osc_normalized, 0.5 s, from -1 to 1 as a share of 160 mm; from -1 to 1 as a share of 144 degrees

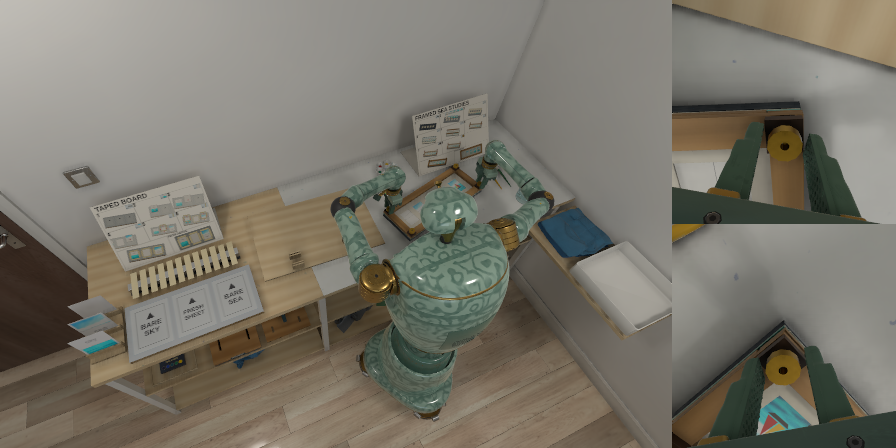R 476 -509 62, -1 0 -100, -97 23 1, 33. L 507 -45 62, 0 1 -100, 100 -1 0, 33. Base. Camera -354 544 1382, 54 -21 -82, -37 -93 -1

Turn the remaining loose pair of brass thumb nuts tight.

[0.003, 0.002, -0.003, 0.002, -0.001, 0.421, 0.39, 0.000, -0.002, -0.001, 0.003, -0.005, 0.422, 0.39, 0.000, 0.000, 0.000]
